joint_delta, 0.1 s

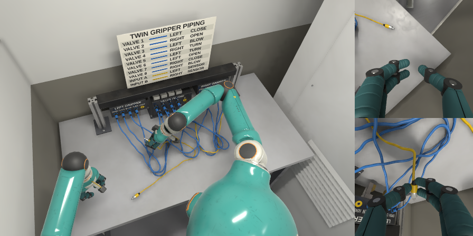R joints 91 71 -51 132 70 -85 -27, 486 -141 136, 48 16 -86, -32 95 0, 6, tips 0 -12 145, 12 10 146, -12 12 146. L joints 123 67 -77 99 108 -96 -30, 504 175 202, 1 0 -100, 0 100 0, 15, tips 0 17 146, 12 -16 146, -12 -15 147. Torso joints 407. Base. Camera 86 278 1128, 31 -49 -82, -83 -56 2

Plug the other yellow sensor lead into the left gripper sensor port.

R522481489452463432610494t500513494i500490496m500489496 Lt500501500i500499500m500500500 B500500500
